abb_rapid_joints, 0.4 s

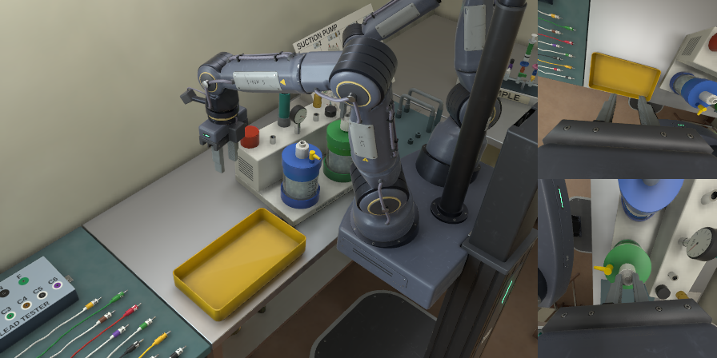R joints -43 23 -15 118 -15 51 -63, 344 -67 228, 0 0 -100, 98 21 0, 17. L joints 47 0 30 103 -20 73 -2, 350 377 324, -1 0 -100, 17 -99 0, 39. Torso joints 580. Base. Camera -383 999 1121, 52 -54 -66, -72 -70 0
T_ROB_R: MoveAbsJ [-43.2,23.0,-14.8,117.6,-15.0,51.1,-62.8], vmax, fine, tool0;
T_ROB_R: g_MoveTo 17.1;
T_ROB_L: MoveAbsJ [46.9,-0.2,29.9,102.9,-20.0,72.6,-1.9], vmax, fine, tool0;
T_ROB_L: g_MoveTo 38.6;
Set_torso [579.8];
Set_base [0.0,0.0,0.0];

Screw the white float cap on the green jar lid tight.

T_ROB_R: MoveAbsJ [-51.8,24.3,-25.5,117.6,-9.6,50.0,-18.1], vmax, fine, tool0;
T_ROB_R: g_MoveTo 13.3;
T_ROB_L: MoveAbsJ [46.9,-0.3,29.9,102.9,-20.0,72.6,-1.9], vmax, fine, tool0;
